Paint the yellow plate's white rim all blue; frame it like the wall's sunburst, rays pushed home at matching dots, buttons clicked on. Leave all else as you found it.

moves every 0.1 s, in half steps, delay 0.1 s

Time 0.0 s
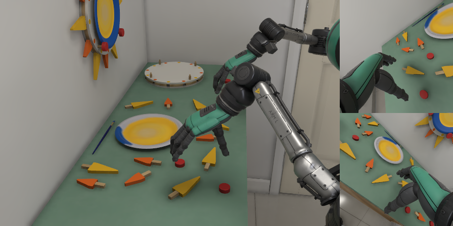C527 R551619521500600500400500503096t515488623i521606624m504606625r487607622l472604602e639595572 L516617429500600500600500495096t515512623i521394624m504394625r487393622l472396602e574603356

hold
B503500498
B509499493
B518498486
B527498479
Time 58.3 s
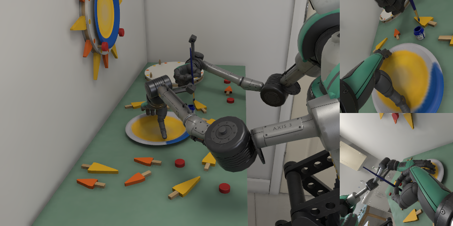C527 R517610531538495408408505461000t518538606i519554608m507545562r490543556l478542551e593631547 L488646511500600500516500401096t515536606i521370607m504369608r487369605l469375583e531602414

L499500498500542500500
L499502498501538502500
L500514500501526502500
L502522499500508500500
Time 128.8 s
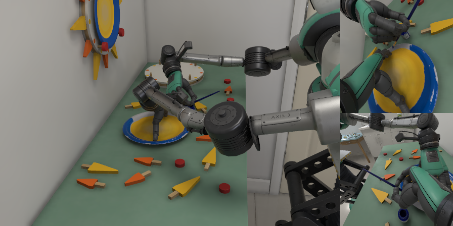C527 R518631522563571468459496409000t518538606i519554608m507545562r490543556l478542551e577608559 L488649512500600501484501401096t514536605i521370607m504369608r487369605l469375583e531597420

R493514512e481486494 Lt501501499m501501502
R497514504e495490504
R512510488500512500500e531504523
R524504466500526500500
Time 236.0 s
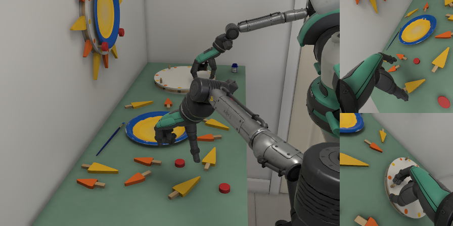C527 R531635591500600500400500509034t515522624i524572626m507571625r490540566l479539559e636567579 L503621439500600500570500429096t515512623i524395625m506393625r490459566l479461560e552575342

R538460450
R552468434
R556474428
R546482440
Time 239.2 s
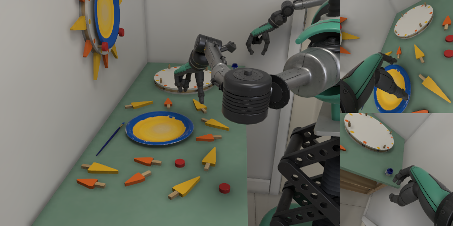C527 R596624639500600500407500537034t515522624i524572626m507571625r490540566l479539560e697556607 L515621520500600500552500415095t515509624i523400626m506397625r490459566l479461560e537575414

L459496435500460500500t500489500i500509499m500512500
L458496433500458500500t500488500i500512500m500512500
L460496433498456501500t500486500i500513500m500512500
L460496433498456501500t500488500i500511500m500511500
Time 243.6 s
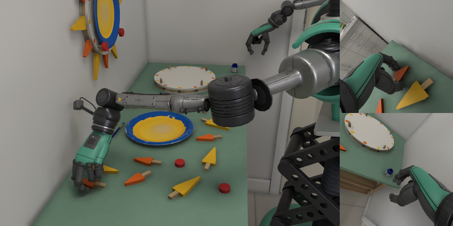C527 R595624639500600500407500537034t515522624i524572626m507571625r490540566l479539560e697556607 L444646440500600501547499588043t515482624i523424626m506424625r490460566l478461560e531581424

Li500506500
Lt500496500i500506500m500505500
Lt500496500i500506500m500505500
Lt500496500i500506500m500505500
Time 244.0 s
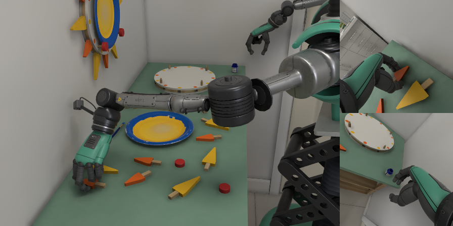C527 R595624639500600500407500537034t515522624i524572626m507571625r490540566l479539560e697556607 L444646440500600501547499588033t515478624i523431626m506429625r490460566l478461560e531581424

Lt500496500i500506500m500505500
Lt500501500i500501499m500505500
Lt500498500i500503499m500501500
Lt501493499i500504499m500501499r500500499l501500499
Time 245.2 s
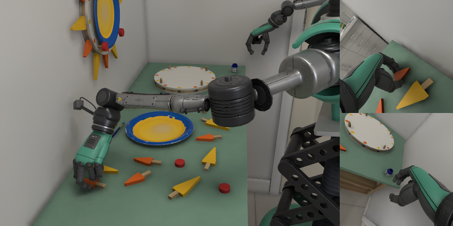C527 R595624639500600500407500537034t515522624i524572626m507571625r490540566l479539560e697556607 L444646440500600501547499588024t515474624i524437626m506434625r490460561l479461555e531581424

Lr500499497l500500498
hold
L502500499
L510500488r500499499l500499499
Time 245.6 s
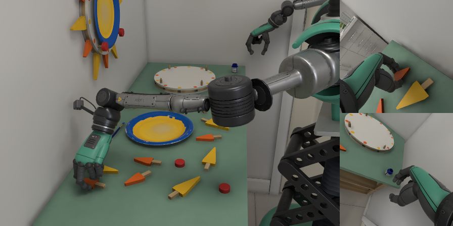C527 R595624639500600500407500537034t515522624i524572626m507571625r490540566l479539560e697556607 L444646440500600501547499588024t515474624i524437626m506434625r490459558l479461553e531581424

L517500476
L522500467
L519500471r499499499l500499499
L513500480
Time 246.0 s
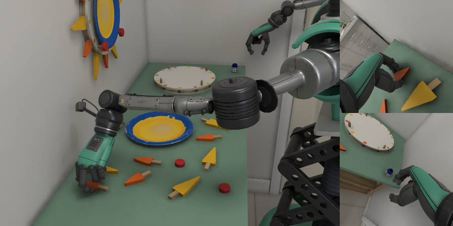C527 R595624639500600500407500537034t515522624i524572626m507571625r490540566l479539560e697556607 L446646437500600501547500588024t515475624i524437626m506434625r490459557l479460552e534581419

hold
hold
hold
Lt501494499i499504499m500503499
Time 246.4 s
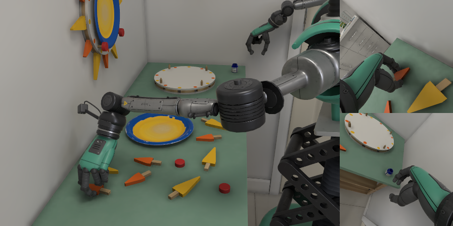C527 R595624639500600500407500537034t515522624i524572626m507571625r490540566l479539560e697556607 L448646434500600501547499588024t515475624i524437626m506434625r490458556l478459551e535581417

L500498500t500501500i500501500m500501500
Li500499500m500499500
Lt500501500i500498500m500498500
Lt500501500i500497500m500497500
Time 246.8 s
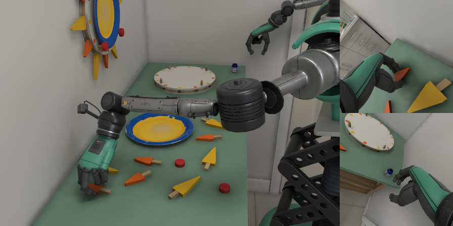C527 R595624639500600500407500537034t515522624i524572626m507571625r490540566l479539560e697556607 L448646434500600501547499588027t515477624i524436626m506434625r490458556l478459551e535581417

Lt500502500i500497500m500497500
Lt500508500i500489500m500492500r500500503l500500502
Lt500508500i500488499m500491500r500501504l500501503
Lt500505500r501503505l501502506
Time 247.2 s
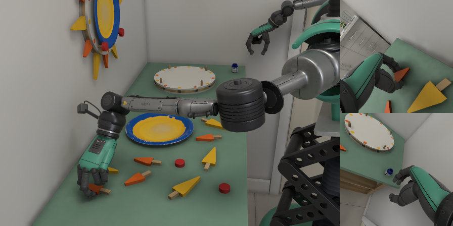C527 R595624639500600500407500537034t515522624i524572626m507571625r490540566l479539560e697556607 L448646434500600501547499588033t515479624i524431626m506430625r490458557l478459551e535581417

Lm500496500r500501506l500501504
Li500499500l500500503
Lr500499503l500500503
Lr500500502l501500502
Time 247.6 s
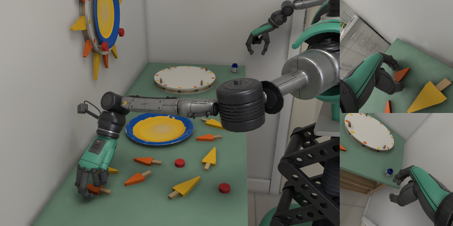C527 R595624639500600500407500537034t515522624i524572626m507571625r490540566l479539560e697556607 L448646434500600501547499588047t514484624i524422625m506422625r490460563l478460557e535581417

Lr500500502
L500490500t501498500i500501500m500501500l501500501
L500476500t501493499i500503500m500503499r500500499l501500500
L501466506499502498500t501494500r500500499
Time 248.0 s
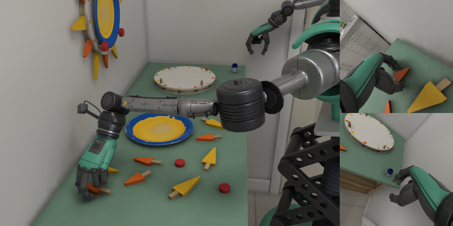C527 R595624639500600500407500537034t515522624i524572626m507571625r490540566l479539560e697556607 L448645434500600501547499588047t515484624i524422625m506422625r490460566l479460559e535581417

L503464516499508498500t500499500i499500500m500499500
L504470536498518496500t500506500i500497500m500496501r500500501l500500501
L507482559496530495500t499507500i500496500
L509494578493538495500t500506500
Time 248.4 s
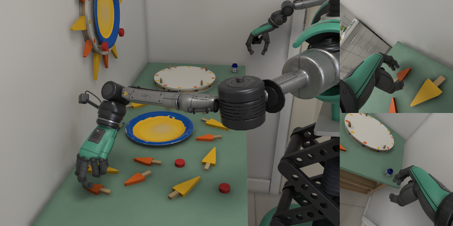C527 R595624639500600500407500537034t515522624i524572626m507571625r490540566l479539560e697556607 L448639437501600500552499585043t515481624i523423625m506423625r490460565l479461559e535579417

L510498584493540495500e491494513
L508498585493540495500
L508496585494542496500
L511496586492542497500
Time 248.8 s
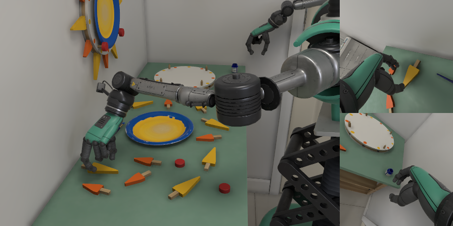C527 R595624639500600500407500537034t515522624i524572626m507571625r490540566l479539560e697556607 L450638453504600494573501569051t515486624i524421625m506421625r490460566l479461560e533578419

L513496585492542497500
L510498584492542497500
L510498584492542497500
L510498584493540499500e486494527
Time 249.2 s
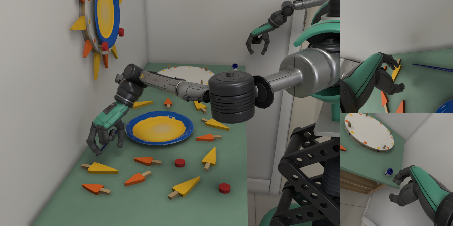C527 R595624639500600500407500537034t515522624i524572626m507571625r490540566l479539560e697556607 L453637470504599487590503544051t515486624i524421625m506421625r490460566l479461560e531579424

L513496585493540499500
L513496585491542500500
L513498585491542500500
L512498583492542502500
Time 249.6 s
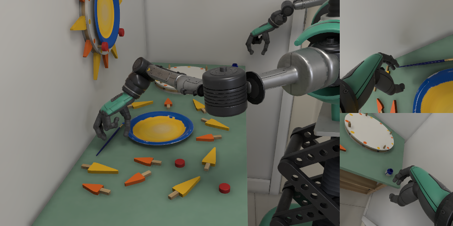C527 R595624639500600500407500537034t515522624i524572626m507571625r490540566l479539560e697556607 L455637487500598480598504517051t515486624i524421625m506421625r490460566l479461560e528578430

L512496583493540504500
L514496582493540504500e488496535
L514498582493542504500e488494535
L512496583493542504500e489496537
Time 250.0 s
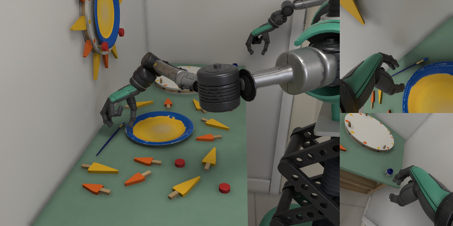C527 R595624639500600500407500537034t515522624i524572626m507571625r490540566l479539560e697556607 L457636503492597476599505488051t515486624i524421625m506421625r490460566l479461560e526579437

L512498583493542504500e491500536
L514496582494540505500e492500537
L513498581494540505500e493500537
L514496582495542507500e493500537
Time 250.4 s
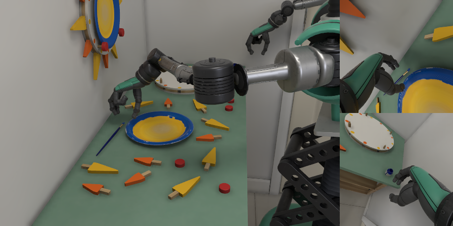C527 R595624639500600500407500537034t515522624i524572626m507571625r490540566l479539560e697556607 L459636520482595474591506460051t515486624i524421625m506421625r490460566l479461560e524578444

L514498582495542507500e495500536
L514498582495542507500e496502538
L513496581496540506500e497500539
L514496578497540508500
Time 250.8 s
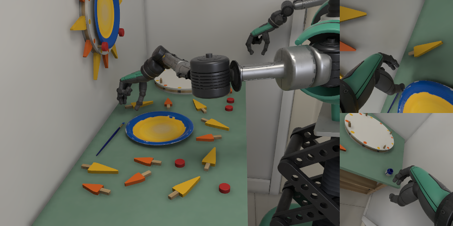C527 R595624639500600500407500537034t515522624i524572626m507571625r490540566l479539560e697556607 L461635537471593477576508435051t515486624i524421625m506421625r490460566l479461560e522578452

L511496573497538508500
L509498560499532507500
L507500541500522504500
L506500526499514503500
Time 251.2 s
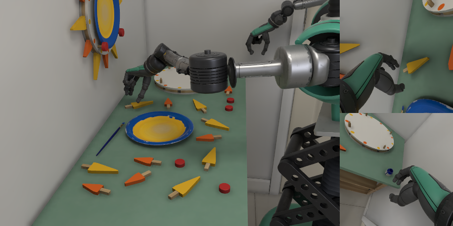C527 R595624639500600500407500537034t515522624i524572626m507571625r490540566l479539560e697556607 L463634552461590483556509418051t515486624i524420625m506421625r490460566l479461560e522578459

L502498517501510502500
L502498513501506502500
hold
hold
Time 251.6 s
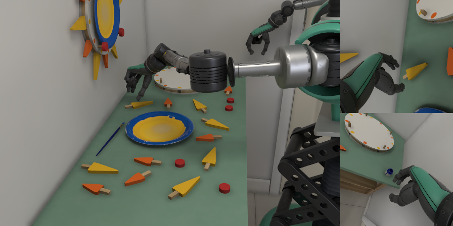C527 R595624639500600500407500537034t515522624i524572626m507571625r490540566l479539560e697556607 L464634556458590486549510414051t515486624i524420625m506421625r490460566l479461560e522579462

hold
hold
hold
hold
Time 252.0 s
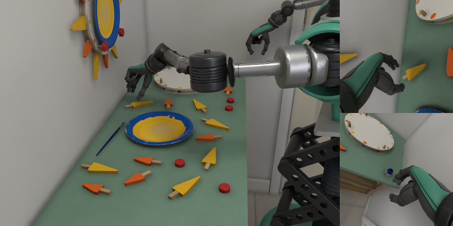C527 R595624639500600500407500537034t515522624i524572626m507571625r490540566l479539560e697556607 L464634556458590486549510413051t515486624i524420625m506421625r490460566l479461560e522579462

hold
L501498497
hold
hold
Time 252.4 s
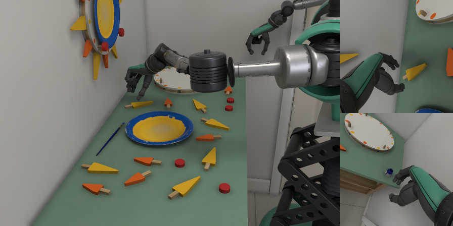C527 R595624639500600500407500537034t515522624i524572626m507571625r490540566l479539560e697556607 L464634556458590486549510413051t515486624i524420625m506421625r490460566l479461560e522579462

hold
L494520501500502500500
L487538500
L488546499
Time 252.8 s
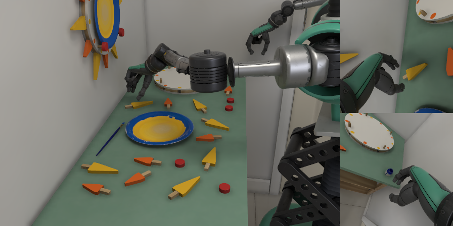C527 R595624639500600500407500537034t515522624i524572626m507571625r490540566l479539560e697556607 L464635556458590487549510413051t515486624i524420625m506421625r490460566l479461560e522579462

L491534500e503510510
L496530500
L500524500
L502518499
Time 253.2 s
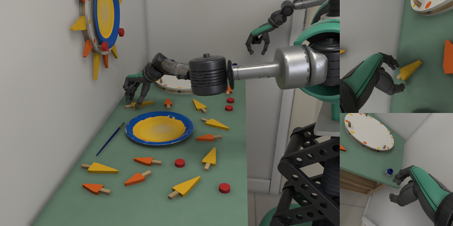C527 R595624639500600500407500537034t515522624i524572626m507571625r490540566l479539560e697556607 L462643556458590487548510413051t515486624i524420625m506421625r490460566l479461560e523582464

hold
hold
Lt500494500i500505500m500505500
hold
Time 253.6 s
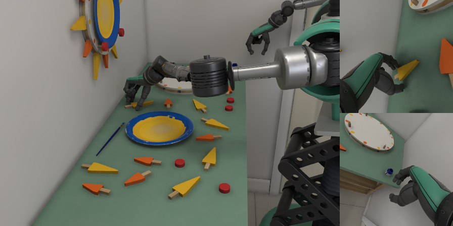C527 R596624639500600500407500537034t515522624i524572626m507571625r490540566l479539560e697556607 L462645556458590487548510413051t515486624i524420625m506421625r490460566l479461560e523583464

Li500505500m500505500
Lt501495500i500505500m500505500
Li500505500m500505500
Lt501496500i500505500m500505500
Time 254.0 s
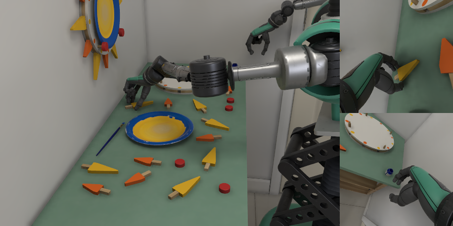C527 R595624639500600500407500537034t515522624i524572626m507571625r490540566l479539560e697556607 L462645556458590487548510413040t514482624i524426625m506426625r490460566l479461560e523583464

Lt501496500i500505500m500505500
Lt501499500i500501500m500505500
Lt501500500i500499500m500505500
Lm500505500
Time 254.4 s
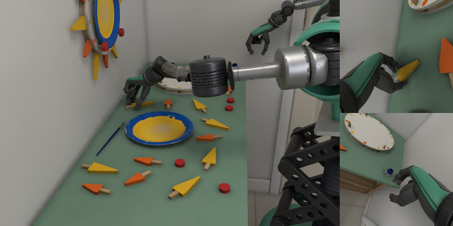C527 R595624639500600500407500537034t515522624i524572626m507571625r490540566l479539560e697556607 L462645556458590487548510413033t514480624i524430626m506433625r490460566l479461560e523583464

Lm500505500
Lm500505500
Lm500506500
Lm500506500
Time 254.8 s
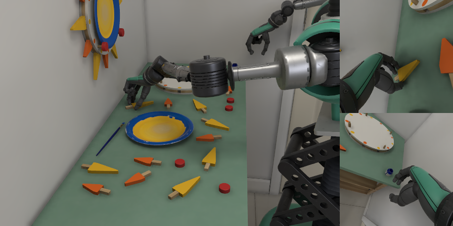C527 R595624639500600500407500537034t515522624i524572626m507571625r490540566l479539560e697556607 L462645556458590487548510413031t514480624i524429626m506439626r490460566l479461560e523583464

Lm500506500
Lm500506500
Lt501496500i500502500m500501499
Lt501491499i499504499m500502498r500500498l500500499
